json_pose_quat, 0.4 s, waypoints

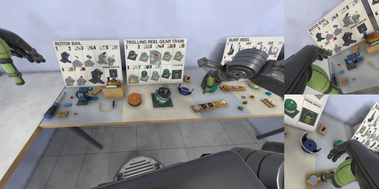R 359 -404 153, -1 1 -100, 81 -58 -1, 35, tips 15 22 124, 24 72 125, 6 72 125, -10 40 66, -22 39 60. L 416 260 329, 0 0 -100, -100 0 0, 96, tips 15 12 123, 21 -106 124, 4 -106 125, -13 -107 122, -28 -104 102. Base. Camera 97 -18 496, 64 -14 -75, -22 -98 0
{"right": {"position": [0.359, -0.404, 0.153], "rotation": [0.006, -0.890, -0.456, 0.005], "gripper": 0.035, "thumb": [0.015, 0.022, 0.124], "index": [0.024, 0.072, 0.125], "middle": [0.006, 0.072, 0.125], "ring": [-0.010, 0.040, 0.066], "little": [-0.022, 0.039, 0.060]}, "left": {"position": [0.416, 0.260, 0.329], "rotation": [0.001, 0.708, -0.707, -0.001], "gripper": 0.096, "thumb": [0.015, 0.012, 0.123], "index": [0.021, -0.106, 0.124], "middle": [0.004, -0.106, 0.125], "ring": [-0.013, -0.107, 0.122], "little": [-0.028, -0.104, 0.102]}, "base": [0.000, 0.000, 0.000]}

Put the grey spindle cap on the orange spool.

{"right": {"position": [0.316, -0.538, 0.154], "rotation": [0.002, -0.901, -0.433, 0.000], "index": [0.024, 0.071, 0.125], "middle": [0.006, 0.072, 0.126], "little": [-0.021, 0.039, 0.060]}, "left": {"position": [0.415, 0.260, 0.329]}}
